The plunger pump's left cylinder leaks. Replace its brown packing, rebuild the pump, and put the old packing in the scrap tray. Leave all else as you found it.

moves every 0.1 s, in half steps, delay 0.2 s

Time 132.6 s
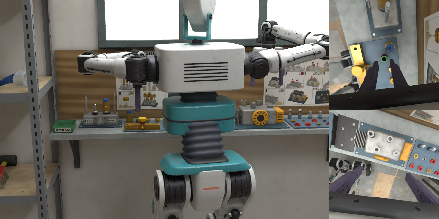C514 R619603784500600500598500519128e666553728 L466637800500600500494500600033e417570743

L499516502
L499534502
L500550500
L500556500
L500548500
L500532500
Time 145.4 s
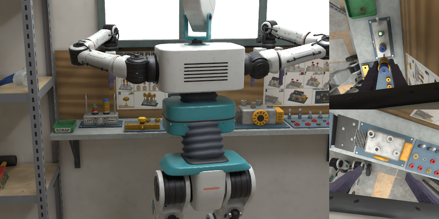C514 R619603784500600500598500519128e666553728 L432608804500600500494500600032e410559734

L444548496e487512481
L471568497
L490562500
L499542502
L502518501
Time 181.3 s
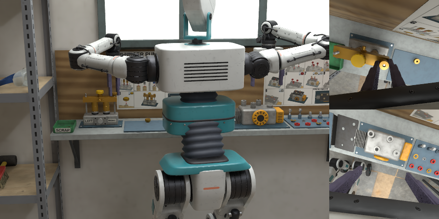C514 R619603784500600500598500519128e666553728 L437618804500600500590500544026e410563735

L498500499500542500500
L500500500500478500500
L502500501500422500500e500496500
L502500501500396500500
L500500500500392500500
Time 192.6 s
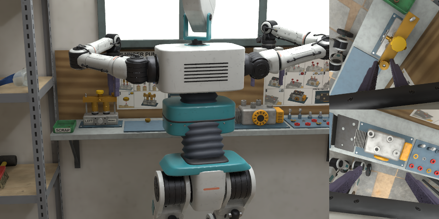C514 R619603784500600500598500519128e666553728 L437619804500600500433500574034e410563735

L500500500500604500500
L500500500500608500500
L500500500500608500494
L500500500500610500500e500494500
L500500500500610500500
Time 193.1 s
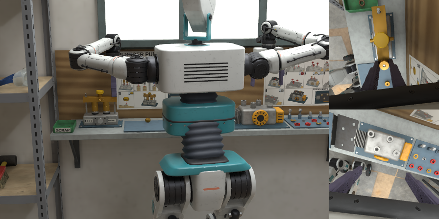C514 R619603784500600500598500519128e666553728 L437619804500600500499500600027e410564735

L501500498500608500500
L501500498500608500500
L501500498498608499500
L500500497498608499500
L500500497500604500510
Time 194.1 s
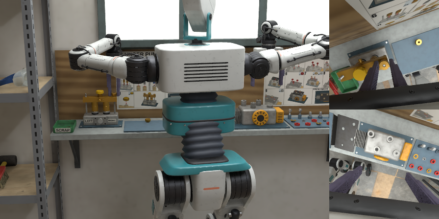C514 R619603784500600500598500519128e666553728 L437619804500600500599500488031e410564735

L500500500498392499500
L500500500500392500500
L500502500500392500500
L502500501500392500500
L500500500500392500500
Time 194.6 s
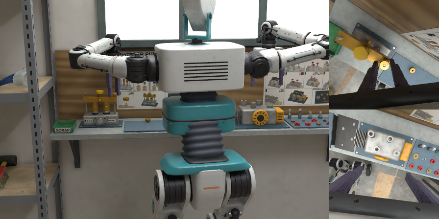C514 R619603784500600500598500519128e666553728 L437619804500600500565500576034e410564735

L500500500500390500500
L500500500500390500500e498496496
L500500500500392500500
L500500500500398500488
L500500500500422500500
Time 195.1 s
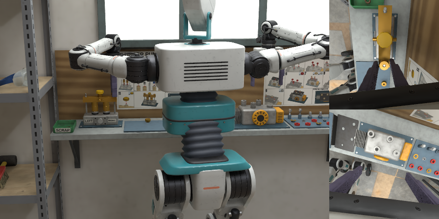C514 R619603784500600500598500519128e666553728 L437619804500600500468500595034e410564735

L500500500500458500500
L500500500500522500500
L500500500500578500500
L500500500500604500500
L500500500501608498500
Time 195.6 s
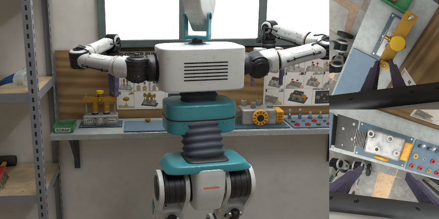C514 R619603784500600500598500519128e666553728 L437619804500600500436500577027e410564735

L500500500501608498495e498492496
L500500500500608500500
L500500500500608500500
L500500500500608500500
L500500500500610500500
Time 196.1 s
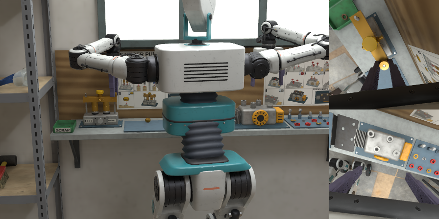C514 R619603784500600500598500519128e666553728 L437619804500600500539500592026e410563735

L500500500500610500500
L500500497500608500500
L500500497500602500510
L498500499500578500508
L498500499500550500500
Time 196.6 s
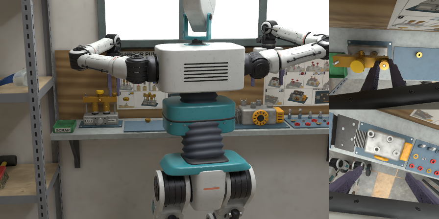C514 R619603784500600500598500519128e666553728 L437619804500600500597500525026e410564735

L498500499500524500500
hold
hold
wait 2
L500500500500458500500
L500500500500418500500
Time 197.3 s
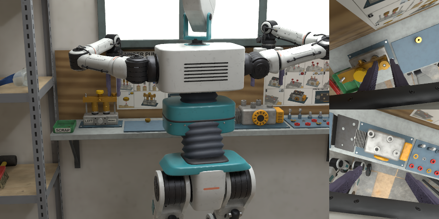C514 R619603784500600500598500519128e666553728 L437619804500600500599500483034e410564735

L500500500500402500500e500492500
L500500500500400500500
L500498500500400500500
L501500498500402500500
L500500500500402500500
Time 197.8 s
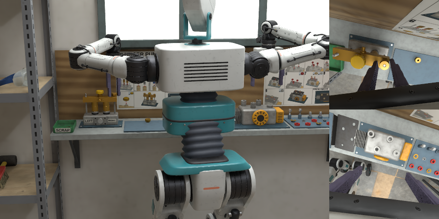C514 R619603784500600500598500519128e666553728 L437619804500600500592500540034e410563735

L500500500500400500500
L500500500500400500500
L500500500500402500500
L500500500500402500500
L500500500500406500487
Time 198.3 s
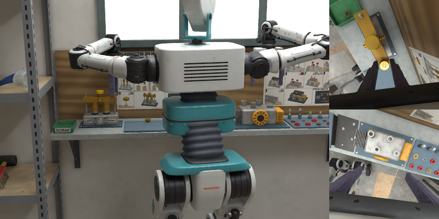C514 R619603784500600500598500519128e666553728 L437619804500600500513500599034e410564735

L500500500500426500500
L500500500500456500500
L500500500500502500500e498492496
L500500500500540500500
L500500500500556500500
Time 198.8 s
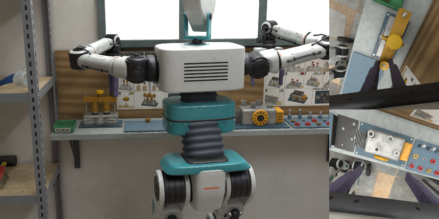C514 R619603784500600500598500519128e666553728 L437619804500600500446500584027e410564735

L500500500500558500510
L500500500500550500507
L500500500500538500500
L500500500500522500500
hold
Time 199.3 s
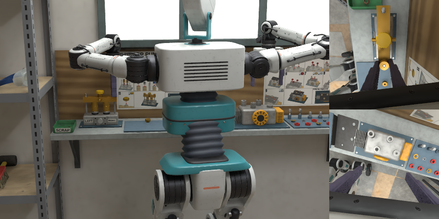C514 R619603784500600500598500519128e666553728 L437619804500600500481500598027e410563735

hold
hold
hold
L500478500
L503458500
L520456501
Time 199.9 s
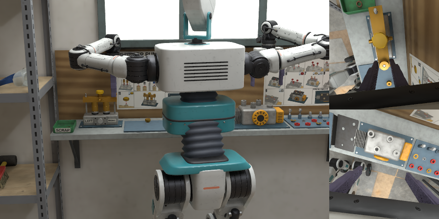C514 R619603784500600500598500519128e666553728 L437619804500600500494500600034e410563735

L542468503
L570484506
L595496507
L606502506
L609506506500500500503
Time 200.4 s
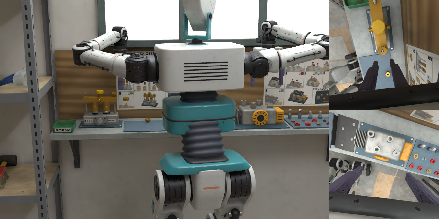C514 R619603784500600500598500519128e666553728 L448610805500600500494500600034e414560739

L600526507
L589550505
L561576504
L534594502e511538512
L514600501e498542499
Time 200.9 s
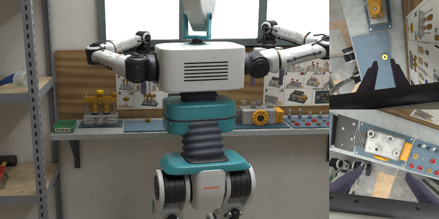C514 R619603784500600500598500519128e666553728 L473616806499600499494500600037e425561750

L504594501e498538499
L500572500
L498544499
L498520499
hold
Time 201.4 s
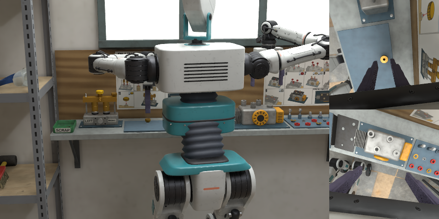C514 R619603784500600500598500519128e666553728 L478640807500600499494501600037e427571752

L499500502
hold
L500502500
L502516501
L502532501
L500536500
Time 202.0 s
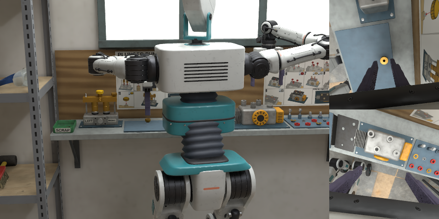C514 R619603784500600500598500519128e666553728 L478643807500600500494500600037e427573752

L500532500
L500524500
L500516500
L500508500
hold
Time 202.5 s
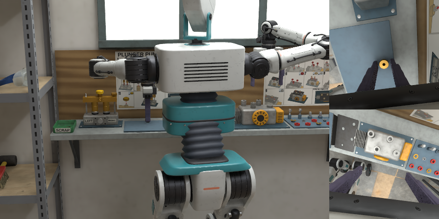C514 R619603784500600500598500519128e666553728 L478651807500600500494500600037e428577752

hold
L500500500500500500463
hold
hold
hold
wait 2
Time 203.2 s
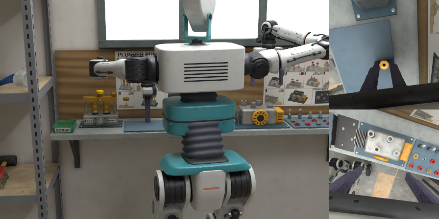C514 R619603784500600500598500519128e666553728 L478652807500600500494500600027e428577752

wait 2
L500484500
L500464500
L500438500
L500418500
L500404500
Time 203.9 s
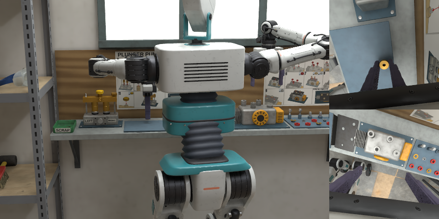C514 R619603784500600500598500519128e666553728 L478647807500600500494500600027e427575752

L500398500
L496396499500498500500
L486400499500496500500
L461412497500490500500
L436430497500482500500
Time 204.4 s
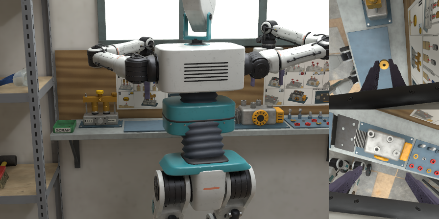C514 R619603784500600500598500519128e666553728 L477620807500600500493500600027e427564752

L416456496500476500500
L403478496497472500500
L397492493497472500500
L397498493500472500500
L397500493502470501500
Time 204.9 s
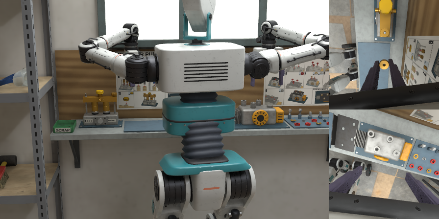C514 R619603784500600500598500519128e666553728 L456607806501600499473501596027e419558744

L397500493500470503500
L397500493500472503500
L397500493500472500500
L396500495500472500500e483492473
L399500495500472503500e488492483
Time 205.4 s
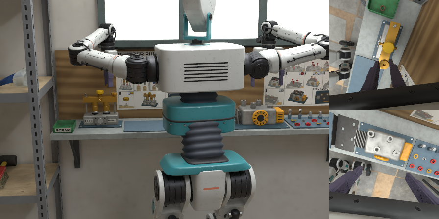C514 R619603784500600500598500519128e666553728 L428607803500600500448500586027e410559734

L410502496500474503500
L424508495500478500500
L451516496502486501500
L477524499500494503500
L494516501
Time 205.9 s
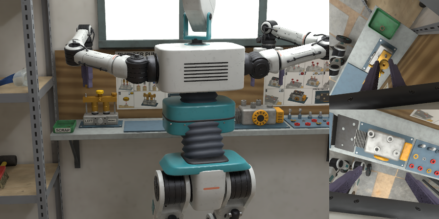C514 R619603784500600500598500519128e666553728 L404608802501600500430501571027e407558729

L500506500500500500500
hold
hold
L500510500
L500520500
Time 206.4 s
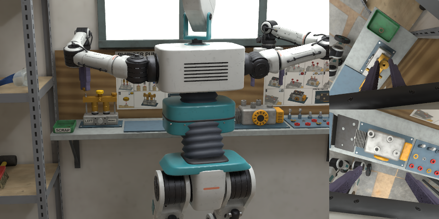C514 R619603784500600500598500519128e666553728 L403611802500600500429500570027e407560729

L500522500
L500520500
L500518500
L500514500500506500504
L500508500500544500500
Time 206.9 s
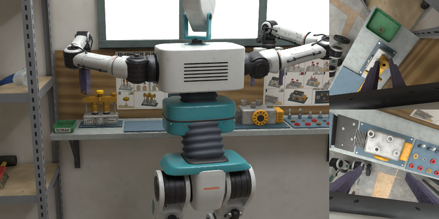C514 R619603784500600500598500519128e666553728 L403616802500600500429500570027e406562728

L500504500500584500500
L500502500500602500500
L500502500500604500500
L500502500500604500500
L500502500500604500500
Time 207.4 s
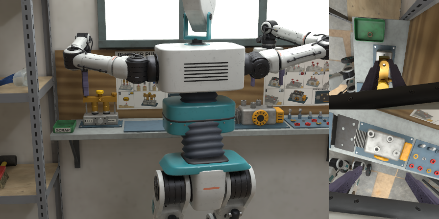C514 R619603784500600500598500519128e666553728 L403617802500600500473500596027e406562728

L500502500500604500500
L500502500500606500500
L500502500500606500500e500494500
L500504500500600500510
L500504500500576500507
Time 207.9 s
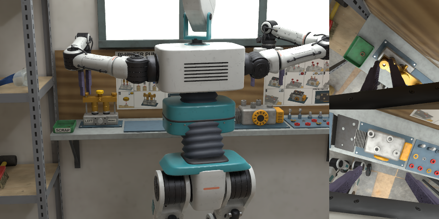C514 R619603784500600500598500519128e666553728 L403617802500600500565500576027e406563728

L500504500500542500500
L500502500500478500500
L500498500500422500500
L500498500500396500500
L500500500500392500500
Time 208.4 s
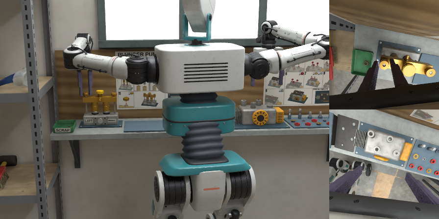C514 R619603784500600500598500519128e666553728 L403617802500600500592500538034e406562728

L500500500500392500500
L500500500500392500500
L500500500500392500500
L500500500500394500500e500492500
L500500500500394500500
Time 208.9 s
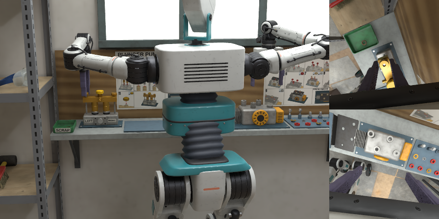C514 R619603784500600500598500519128e666553728 L403617802500600500518500598034e406563728

L502500501502398501488
L500500500501422498500
L500500500501458498500
L498500499500520500500
L498500499500578500500
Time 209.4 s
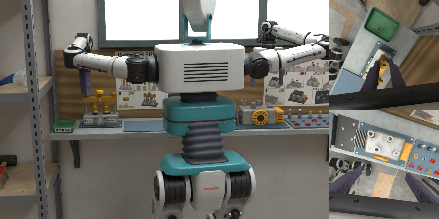C514 R619603784500600500598500519128e666553728 L403617802500600500433500574027e406562728

L498500499500604500495
L500500500500608500500
L500500500500606500500
L500500500500606500500
L500500500500608500500
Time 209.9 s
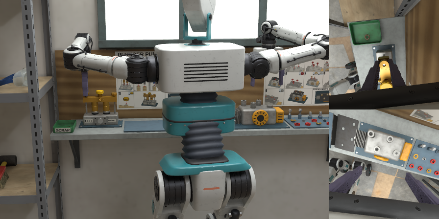C514 R619603784500600500598500519128e666553728 L403617802500600500499500600026e406562728

L500500500500608500500
L500500500500608500500
L500500500500604500510
L500500500500578500507
L500500500500542500500
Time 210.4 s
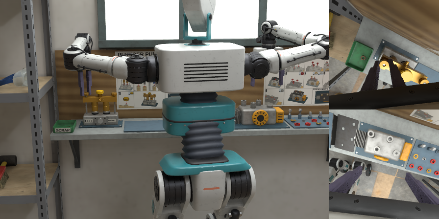C514 R619603784500600500598500519128e666553728 L403617802500600500584500554026e406563728

L500500500500478500500e500490497
L500500500500422500500
L500500500502396501500
L500500500500392500500
L500500500500392500500
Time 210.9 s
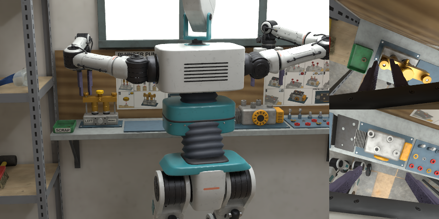C514 R619603784500600500598500519128e666553728 L403617802500600500578500563033e406562728

L500500500500394500500
L500500500500394500500
L500500500500392500500
L500500500500392500500
L500500500500398500488
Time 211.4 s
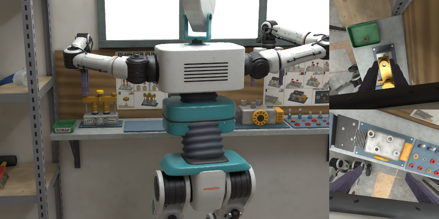C514 R619603784500600500598500519128e666553728 L403617802500600500488500599033e406562728

L500500500500422500500
L500500500500450500500
L500500500500476500500
hold
hold
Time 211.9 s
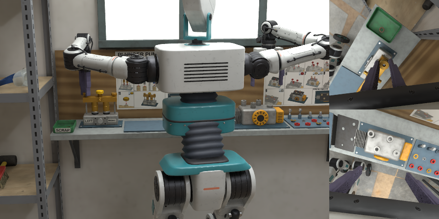C514 R619603784500600500598500519128e666553728 L403617802500600500426500567027e406563728

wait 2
L500500500500544500500
L500500500500590500500
L500500500500608500500
L500500500500608500500
L500500500501606498500e498494496
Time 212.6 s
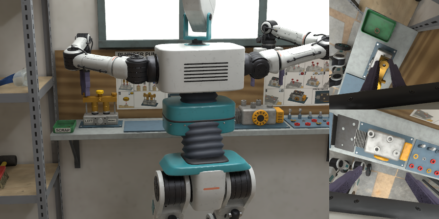C514 R619603784500600500598500519128e666553728 L403617802500600500442500581027e406563728

L500500500501606498500
L500500500500608500500
L500500500500608500500
L500500500500608500500
L500500500500604500510
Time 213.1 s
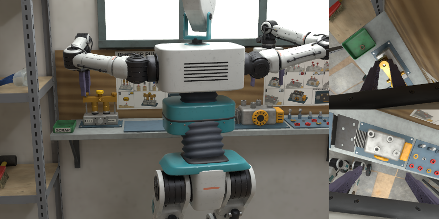C514 R619603784500600500598500519128e666553728 L403617802500600500547500588027e406562728

L500500500500578500507
L500500500500542500500
L500500500500478500500
L500500500500422500500
L500500500500396500500
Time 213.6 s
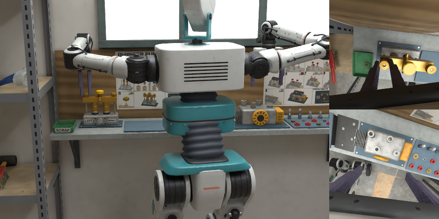C514 R619603784500600500598500519128e666553728 L403617802500600500595500530027e406563728

L500500500500392500500
L500500500500392500500e500494500
L500500500500392500500
L500500500500394500500
L501502498500394500500
